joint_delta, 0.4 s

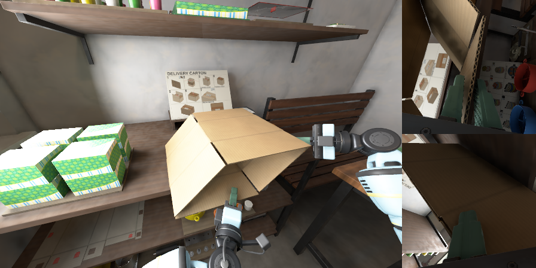R joints 56 48 22 95 100 -78 76, 568 -445 142, 67 69 -26, -51 18 -84, 0. L joints 84 -3 -89 94 -39 -62 -5, 511 -213 -1, 84 -54 0, 0 0 -100, 14. Torso joints 259. Base. Head -15 29. Camera 246 -23 406, 84 -23 -49, -26 -97 0

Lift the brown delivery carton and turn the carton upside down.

R501501500501500500501500 L520683494663510569520500 T499 B500500500
